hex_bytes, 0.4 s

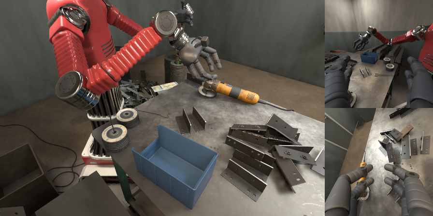R 169 285 586, 73 69 0, -46 49 -74, 25, tips 18 -21 146, 18 20 146, -18 20 146, -18 -20 146. L 78 211 1061, -30 7 -95, -95 4 30, 126, tips 18 74 147, 18 -74 147, -18 -74 147, -18 74 147. Camera 575, -2 60 80, 100 3 0

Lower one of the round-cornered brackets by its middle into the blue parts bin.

5747C697070670997ECE5800800800800800800800800800800800800800800800800800800000800800800800800800800800800800800800
